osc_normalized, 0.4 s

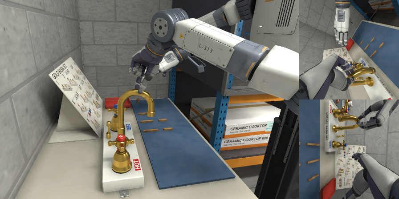R 496 -209 212, 42 -57 -71, 82 57 3, 96, tips 15 -30 113, 21 123 113, 4 124 114, -13 124 110, -29 118 91. L 584 12 236, 36 0 -93, 4 100 1, 11, tips 14 -31 124, 23 -57 125, 6 -57 126, -10 -42 56, -22 -42 51. Base. Camera 680 586 416, -20 -92 -35, -98 21 2

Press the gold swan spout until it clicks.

[0.000, 0.000, 0.000, 0.000, 0.000, 0.000, -1.00, 0.000, 0.000, 0.000, 0.000, 0.000, 0.000, 0.000, 0.000, 0.000, 0.000, 0.000, 0.000, 0.000, 0.000, 0.000, 0.018, -0.001, -0.037, 0.000, 0.000, 0.000, 1.00, 0.000, 0.000, 0.000, -0.005, 0.003, -0.009, -0.003, 0.002, -0.007, 0.002, -0.012, -0.005, 0.000, 0.000, 0.000, 0.000, 0.000, 0.000]
